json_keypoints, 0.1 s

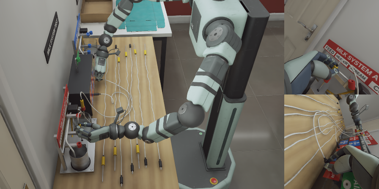R 574 -91 42, 33 -1 -94, -1 100 -1, 0, tips 15 29 104, 13 47 106, 6 37 55, -9 32 49. L 618 339 160, 85 -53 1, -53 -84 -9, 8, tips 14 -30 104, 20 -51 106, 5 -50 106, -9 -37 47. Base. Camera 437 1112 1039, -6 -73 -68, -100 7 1
{"right": {"points": [534.2, -90.1, 155.4, 574.0, -100.8, 42.3, 573.8, -80.8, 42.1], "thumb": [14.6, 29.2, 104.3], "index": [13.4, 47.1, 105.6], "middle": [5.5, 36.6, 55.0], "ring": [-8.5, 32.1, 48.9]}, "left": {"points": [516.6, 402.7, 159.4, 610.6, 326.8, 159.0, 625.5, 350.5, 161.5], "thumb": [13.5, -29.7, 104.2], "index": [19.8, -50.7, 105.8], "middle": [5.3, -50.0, 106.2], "ring": [-8.8, -36.5, 46.6]}, "base": [0.0, 0.0, 0.000]}

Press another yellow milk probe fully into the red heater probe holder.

{"right": {"points": [539.8, -90.5, 155.6, 580.0, -101.3, 42.6, 579.9, -81.3, 42.4], "thumb": [15.4, 49.5, 96.0], "index": [17.4, 26.9, 96.4], "middle": [5.5, 36.5, 55.3], "ring": [-8.5, 32.0, 48.8]}, "left": {"points": [513.9, 404.2, 158.0, 607.8, 328.3, 156.8, 622.5, 351.4, 159.2], "thumb": [13.5, -29.7, 103.2], "index": [20.9, -49.3, 105.3], "middle": [5.9, -50.1, 105.8], "ring": [-8.7, -36.6, 46.5]}}
